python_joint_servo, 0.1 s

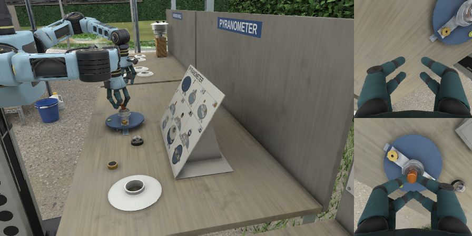R joints 90 18 -94 102 -93 86 -38, 408 6 103, 3 0 -100, 53 -85 1, 12, tips 18 -16 130, 19 12 129, -19 5 127, -19 -4 127. L joints 117 47 -119 106 -75 77 -87, 462 201 149, 0 0 -100, -76 -65 0, 30, tips 19 24 131, 19 -23 131, -19 -23 131, -19 23 131. Torso joints 722. Base. Camera 369 -1072 498, 25 88 -41, 96 -28 -3
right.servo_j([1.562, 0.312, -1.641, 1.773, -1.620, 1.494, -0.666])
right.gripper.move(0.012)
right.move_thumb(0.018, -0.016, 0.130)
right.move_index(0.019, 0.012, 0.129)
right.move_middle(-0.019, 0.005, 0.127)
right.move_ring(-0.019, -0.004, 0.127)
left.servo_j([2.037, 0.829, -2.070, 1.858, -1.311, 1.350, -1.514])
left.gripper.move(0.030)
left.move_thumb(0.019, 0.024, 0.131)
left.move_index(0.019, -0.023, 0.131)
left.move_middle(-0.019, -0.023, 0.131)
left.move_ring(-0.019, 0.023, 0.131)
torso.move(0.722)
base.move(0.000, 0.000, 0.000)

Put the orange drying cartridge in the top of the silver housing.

right.servo_j([1.556, 0.309, -1.647, 1.762, -1.620, 1.494, -0.673])
right.gripper.move(0.000)
right.move_thumb(0.018, 0.003, 0.121)
right.move_index(0.019, -0.014, 0.111)
right.move_middle(-0.019, -0.016, 0.111)
right.move_ring(-0.019, 0.017, 0.111)
left.servo_j([2.037, 0.827, -2.069, 1.854, -1.310, 1.351, -1.516])
left.gripper.move(0.031)
left.move_thumb(0.019, 0.023, 0.131)
